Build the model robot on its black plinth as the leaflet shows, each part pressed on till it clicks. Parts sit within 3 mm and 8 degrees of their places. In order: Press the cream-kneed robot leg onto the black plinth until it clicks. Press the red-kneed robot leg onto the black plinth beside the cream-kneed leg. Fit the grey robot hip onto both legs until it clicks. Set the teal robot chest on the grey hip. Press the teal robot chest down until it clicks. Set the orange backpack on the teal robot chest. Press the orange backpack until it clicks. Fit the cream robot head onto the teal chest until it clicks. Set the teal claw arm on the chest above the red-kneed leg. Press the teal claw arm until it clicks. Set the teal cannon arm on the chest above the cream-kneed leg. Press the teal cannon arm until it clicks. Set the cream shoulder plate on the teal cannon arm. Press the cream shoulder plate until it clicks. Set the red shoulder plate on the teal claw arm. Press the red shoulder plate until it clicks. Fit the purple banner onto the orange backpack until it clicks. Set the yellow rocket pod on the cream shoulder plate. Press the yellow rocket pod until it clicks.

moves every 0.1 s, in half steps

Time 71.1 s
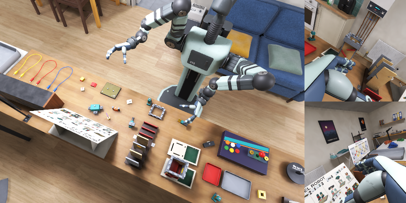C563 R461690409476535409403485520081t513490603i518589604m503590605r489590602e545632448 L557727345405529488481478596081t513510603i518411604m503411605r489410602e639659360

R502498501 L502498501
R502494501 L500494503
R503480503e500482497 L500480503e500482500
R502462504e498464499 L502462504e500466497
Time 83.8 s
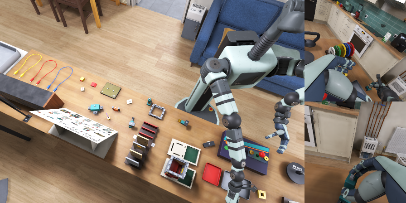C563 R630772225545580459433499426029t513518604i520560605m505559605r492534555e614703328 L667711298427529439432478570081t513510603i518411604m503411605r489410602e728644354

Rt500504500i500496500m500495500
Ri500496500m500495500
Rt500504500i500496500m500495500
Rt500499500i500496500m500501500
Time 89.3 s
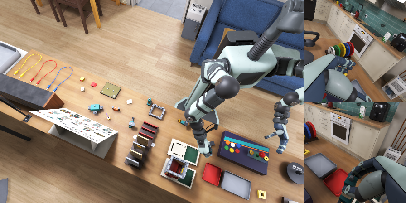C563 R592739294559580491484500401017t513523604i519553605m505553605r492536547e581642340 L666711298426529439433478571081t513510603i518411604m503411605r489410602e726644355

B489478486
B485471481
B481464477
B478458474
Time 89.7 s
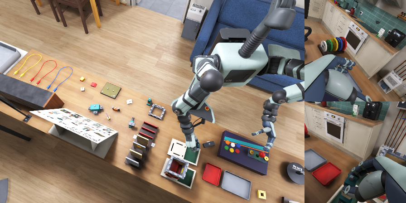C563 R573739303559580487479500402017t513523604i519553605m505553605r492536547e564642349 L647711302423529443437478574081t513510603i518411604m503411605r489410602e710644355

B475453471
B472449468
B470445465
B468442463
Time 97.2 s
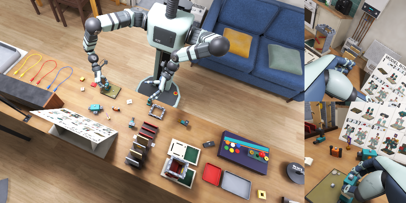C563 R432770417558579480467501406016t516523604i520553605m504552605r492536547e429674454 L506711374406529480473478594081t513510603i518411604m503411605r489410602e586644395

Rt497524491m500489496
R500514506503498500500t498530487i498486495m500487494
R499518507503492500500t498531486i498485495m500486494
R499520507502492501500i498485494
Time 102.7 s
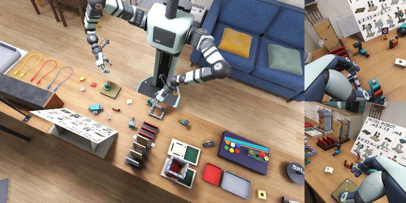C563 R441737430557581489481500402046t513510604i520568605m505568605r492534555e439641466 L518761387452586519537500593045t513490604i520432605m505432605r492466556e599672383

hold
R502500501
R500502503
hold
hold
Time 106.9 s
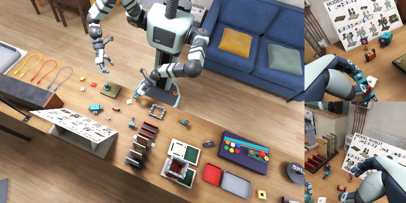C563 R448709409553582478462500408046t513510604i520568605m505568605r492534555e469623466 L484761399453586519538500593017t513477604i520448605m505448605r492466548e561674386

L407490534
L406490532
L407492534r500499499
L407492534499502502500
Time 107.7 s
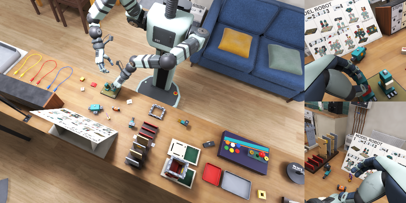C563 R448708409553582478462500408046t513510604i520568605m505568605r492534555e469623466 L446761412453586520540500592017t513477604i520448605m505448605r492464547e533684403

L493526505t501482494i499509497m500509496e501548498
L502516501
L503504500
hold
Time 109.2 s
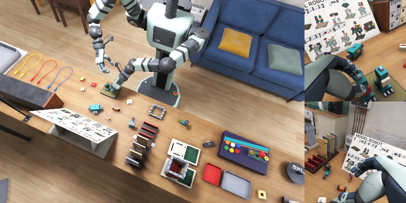C563 R449708409553582478462500408046t513510604i520568605m505568605r492534555e469623466 L445765412454586523540497592017t513477604i520448605m505448605r492464547e533690403

L503502503
L503504503
L503508503
L503508500
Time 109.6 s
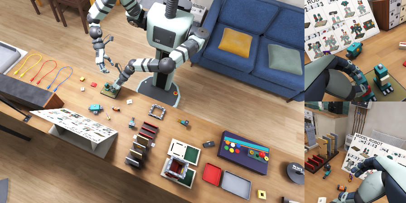C563 R449708409553582478462500408046t513510604i520568605m505568605r492534555e469623466 L445767413454586523540497591017t513477604i520448605m505448605r492464547e533691403

L503508500
L504508501
L503508503e503516497
Le503516500
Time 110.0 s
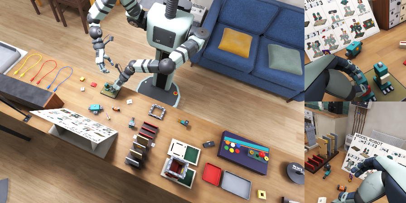C563 R449708409553582478462500408046t513510604i520568605m505568605r492534555e469623466 L444768413454586523540498591017t513477604i520448605m505448605r492464547e533693403

Lt502480493i498510497m500510496
Lt502477492i498511496m499511495
Lt502475491i498512496m499512495
Lt502472489i498514495m499513494
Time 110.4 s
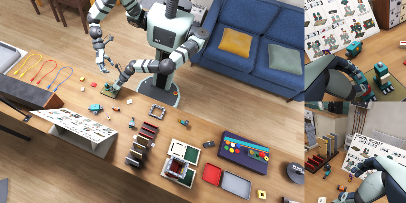C563 R449708409553582478462500408046t513510604i520568605m505568605r492534555e469623466 L445768412454586523540498592017t514477604i520448605m505448605r492464547e533694403

L504508501500504500500t503468485i498517493m499516492
L504512501500508500500t503467485
R503498500 L507514501i497517493
L507518501500504497500t502467484
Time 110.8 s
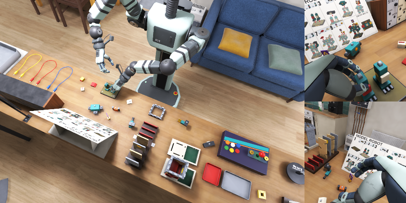C563 R449708409553582478462500408046t513510604i520568605m505568605r492534555e469623466 L445769412454585524543498590016t515477604i522448605m503449605r492464547e534693402

L507522504500504497500
L507524504500504497500
hold
hold
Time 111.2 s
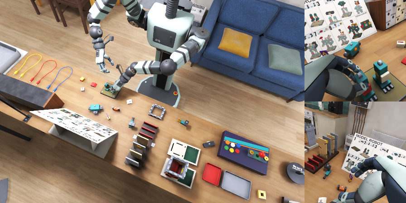C563 R449708409553582478462500408046t513510604i520568605m505568605r492534555e469623466 L445769412454585525545498589016t517476604i521447605m503449604r492464547e534693401

L507522504501502496500
hold
hold
L505512504
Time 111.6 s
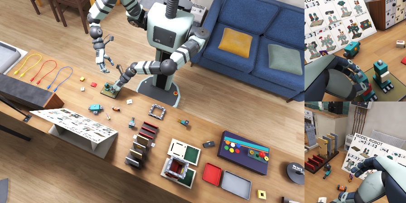C563 R449708409553582478462500408046t513510604i520568605m505568605r492534555e469623466 L445769412454585525545498589016t517476604i521447605m503449604r492464547e535693401

L503504503
L502496501
L500490500
L500490500
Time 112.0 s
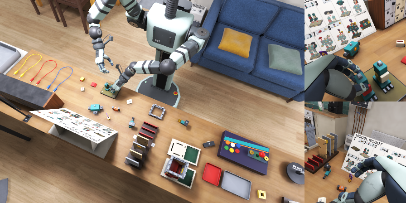C563 R448708408553582478462500408046t513510604i520568605m505568605r492534555e469623466 L445769412456586526546497589016t515477604i521448605m502449605r492464547e534693402

Lt502469486i497515494m502513493
Lt503466484i496516493m502515492
hold
L503498503
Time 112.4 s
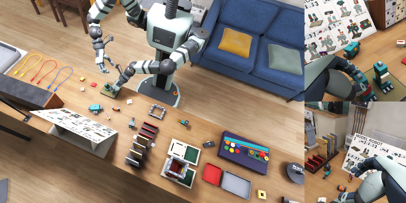C563 R449708408553582478462500408046t513510604i520568605m505568605r492534555e469623466 L444769412455586525545497589016t514476604i518448605m505448605r492464547e534692402

hold
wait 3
Lt505466484m499516492
hold
hold
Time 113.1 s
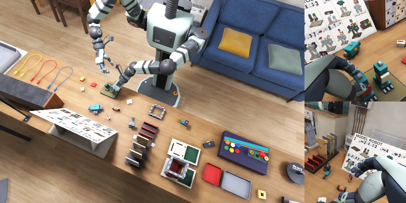C563 R449708408553582478462500408046t513510604i520568605m505568605r492534555e469623466 L445769412455586525545497589016t515477604i519448605m508449605r492464547e534692402

Li499516494m496517491
Lt503473489i499512496m496514493
L500494503t501490498i499504499m498505498
L500492503t499500500i499500500m500499500
Lt501500500i499499500m501499500
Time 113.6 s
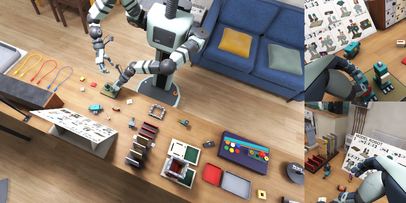C563 R449708408553582478462500408046t513510604i520568605m505568605r492534555e469623466 L444769412455586525546497589018t514478605i519447605m506448605r492464547e534692402

L503494503t501500500m501499500
Li500499500
Lt501502499i500498499m501498499
Lt500505499i500493499m501492499r500501502
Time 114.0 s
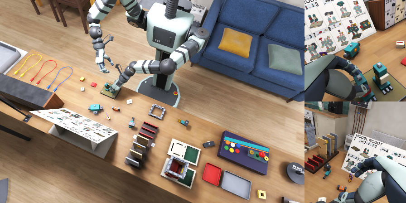C563 R449708409553582478462500408046t513510604i520568605m505568605r492534555e469623466 L444768412455586526546497589022t515479605i519445605m508445605r492464547e534692402

Lt499507500i500489500m500489500r500502505
Lt498509500i501488500m499489500r500502505
Lm498492500r500501505
Li501497500m499496500r500500504
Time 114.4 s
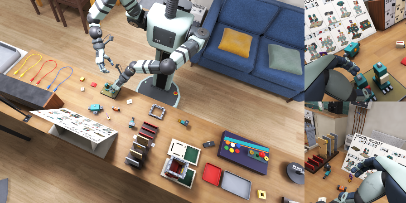C563 R449708409553582478462500408046t513510604i520568605m505568605r492534555e469623466 L444768412455586526546497589041t514487604i519434605m507434605r492466552e534692402

Lt499502500m498499500
hold
hold
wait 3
L504494501
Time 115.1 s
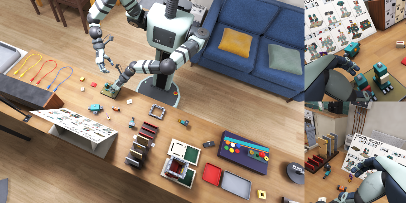C563 R449708409553582478462500408046t513510604i520568605m505568605r492534555e469623466 L444768412455586526546497589046t513490604i520432605m505432605r492466555e534692402

L513478498
L526460491
L551448478500498500500
L570446468498496499500
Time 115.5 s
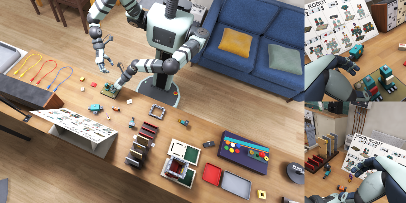C563 R449708409553582478462500408046t513510604i520568605m505568605r492534555e469623466 L448762411455586526546497589046t513490604i520432605m505432605r492466555e539686397

L585464457498492499500
L592486452498490499500
L594498449498490496500e574490461
L594500449498488496500
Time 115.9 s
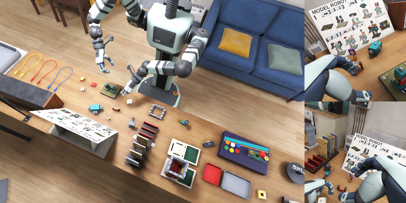C563 R449708408553582478462500408046t513510604i520568605m505568605r492534555e469623466 L469756399455587521539498592046t513490604i520432605m505432605r492466555e554680388

L594500449498488496500
L594500449498488496500
L594500449500488497500
L594498449500490497500e589496482
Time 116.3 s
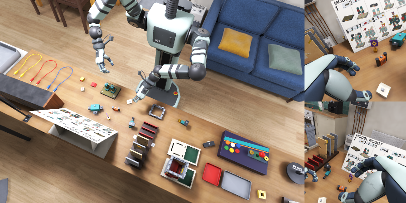C563 R449708409553582478462500408046t513510604i520568605m505568605r492534555e469623466 L489756387456588516530498595046t513490604i520432605m505432605r492466555e572677383

L594500449498490496500e594500489
L594500449498488496500
L593498448498488496500
L591498449498490496500
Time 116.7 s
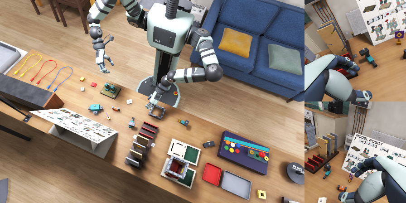C563 R449708408553582478462500408046t513510604i520568605m505568605r492534555e469623466 L507757377457589512523498597046t513490604i520432605m505432605r492466555e593676382

L591500449500490497500
L593500451500488497500e597510523
L594498449498488496500
L594500449498488496500
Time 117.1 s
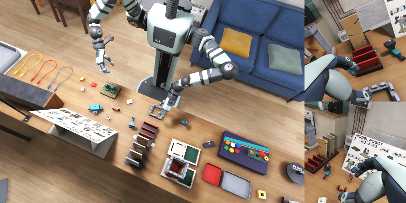C563 R449708408553582478462500408046t513510604i520568605m505568605r492534555e469623466 L527757365458591508515498599046t513490604i520432605m505432605r492466555e614677387

L590498448500488497500
L591498449500488497500
L591500449498490496500
L591500449498490496500
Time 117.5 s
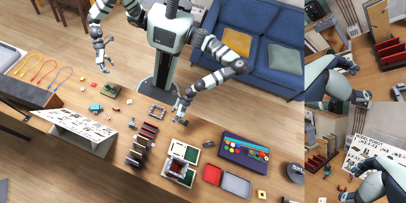C563 R449708408553582478462500408046t513510604i520568605m505568605r492534555e469623466 L551757352460592503505499600046t513490604i520432605m505432605r492466555e630679396

L591498449500488497500
L590500451500488497500
L589500450498488496500
L591502449498488496500
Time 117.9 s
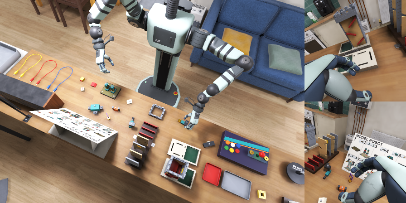C563 R449708408553582478462500408046t513510604i520568605m505568605r492534555e469623466 L571757340462593499496499600046t513490604i520432605m505432605r492466555e639682404

L591506449500488494500
L589510450501488496500
L589518450500488497500e506512505
L587526451498490496500e500516497
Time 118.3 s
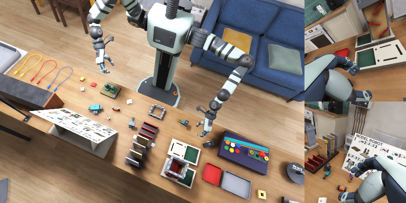C563 R449708408553582478462500408046t513510604i520568605m505568605r492534555e469623466 L591760328465594496487499599046t513490604i520432605m505432605r492466555e642684407

L585536454498490496500
L578540456500490497500
L567538463500490497500
L552530471500492497500
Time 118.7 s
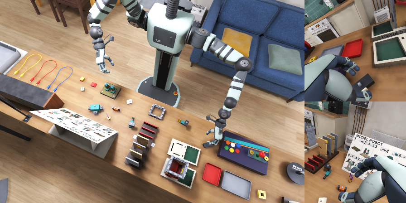C563 R449708408553582478462500408046t513510604i520568605m505568605r492534555e469623466 L608768318467594494480499598046t513490604i520432605m505432605r492466555e640686404

L538520480500494497500
L526512488
L514506496498498499500
hold
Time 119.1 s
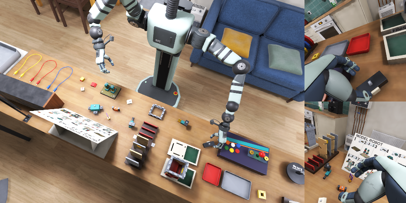C563 R449708408553582478462500408046t513510604i520568605m505568605r492534555e469623466 L615772315469595493478500597046t513490604i520432605m505432605r492466555e637688401

hold
L497498503
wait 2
L497498503
L496498505
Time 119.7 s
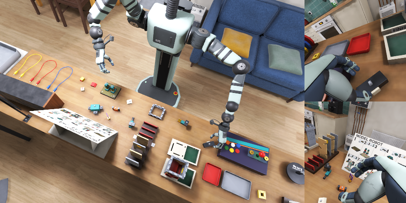C563 R449708408553582478462500408046t513510604i520568605m505568605r492534555e469623466 L614772315469595493477500597046t513490604i520432605m505432605r492466555e637688401

hold
L497496503
hold
hold
L497510503t500502500i500497500m500497500
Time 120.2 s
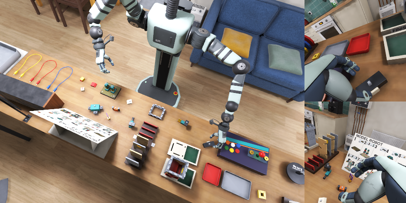C563 R449708408553582478462500408046t513510604i520568605m505568605r492534555e469623466 L614772315469595493477500597046t513490604i520432605m505432605r492466555e637688401

L496522502t500505500i500494500m500494500
L494532498
L494536498
L492532501
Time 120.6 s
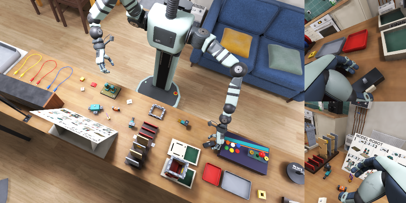C563 R449708408553582478462500408046t513510604i520568605m505568605r492534555e469623466 L613778314469595493477500597055t513494604i520427605m505427605r492466555e634691398

L492524501
L493516502
L496510502
L497504500
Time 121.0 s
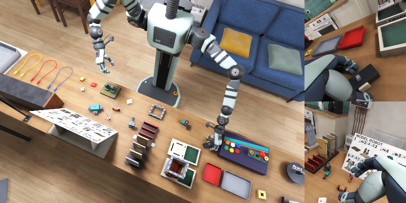C563 R449708408553582478462500408046t513510604i520568605m505568605r492534555e469623466 L612784314469595493477500597056t513495604i520426605m505426605r492466555e631693396

hold
hold
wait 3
L502496504
hold
